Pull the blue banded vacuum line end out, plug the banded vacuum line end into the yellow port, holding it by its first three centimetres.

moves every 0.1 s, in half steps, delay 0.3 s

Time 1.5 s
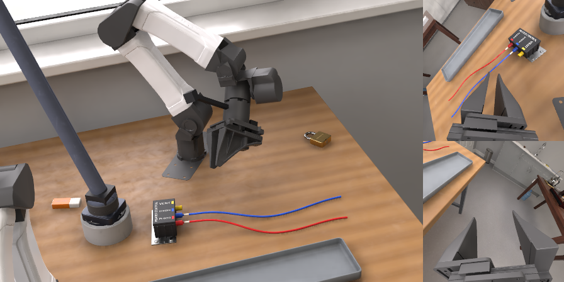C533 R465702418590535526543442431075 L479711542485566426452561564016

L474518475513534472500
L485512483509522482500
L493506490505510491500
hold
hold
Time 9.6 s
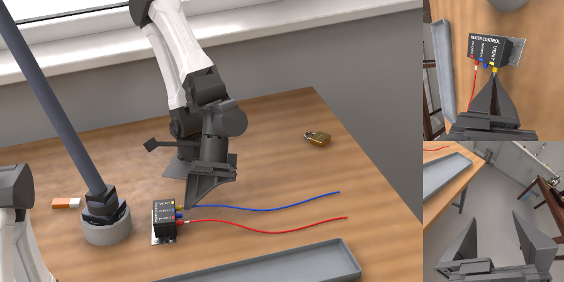C533 R465702418590535526543442431075 L466726534486578440501561579003

L525500488
L508498489498498496500
L493498495498500501500
L494498496498500501500
hold
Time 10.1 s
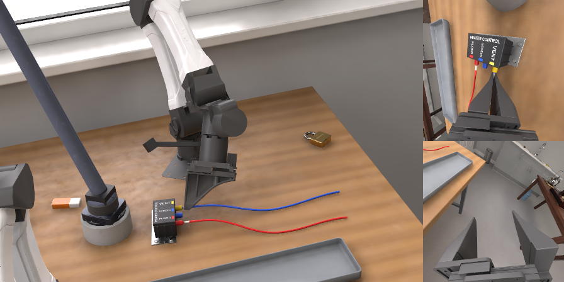C533 R465702418590535526543442431075 L467726534487580441501560580003

hold
L496502497500500500517
L498500501
L504482509498500501500
L510460517
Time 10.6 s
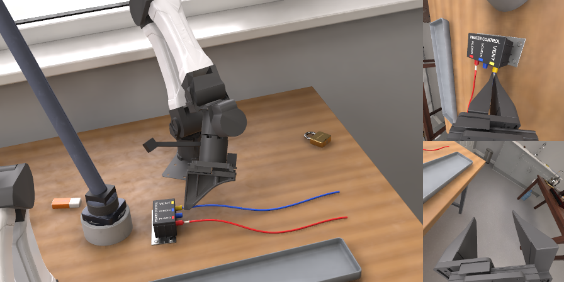C533 R465702418590535526543442431075 L466726534486580441501559580014

L520438524
L528426526
L533430526
L528440522
L523452516
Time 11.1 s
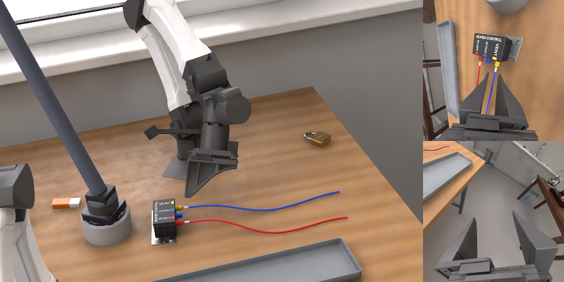C533 R465702418590535527543442431075 L470717539486579441500560580020

L516462510
L509476505
hold
hold
L502496499
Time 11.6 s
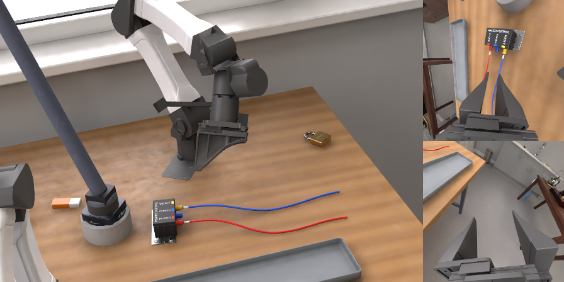C533 R465702418590535526543442431075 L475707542486579441500560580020

hold
hold
hold
hold
hold
hold
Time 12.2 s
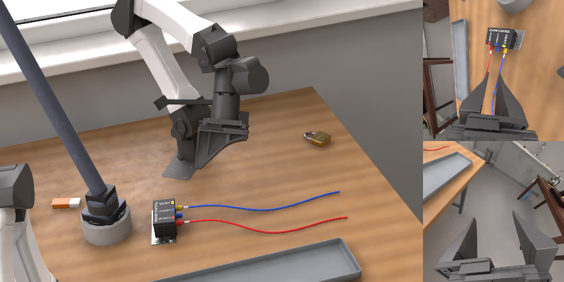C533 R465702418590535526543442431075 L475707542486579441500560580020

hold
hold
hold
hold
hold
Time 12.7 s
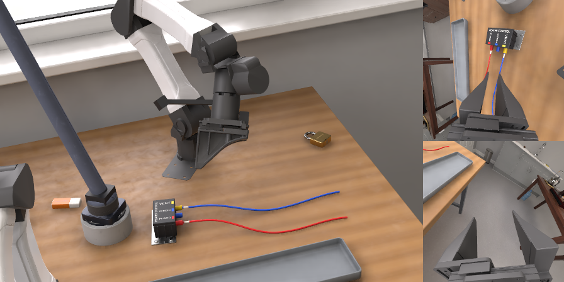C533 R465702418590535526543442431075 L475707542486579441500560580020

done
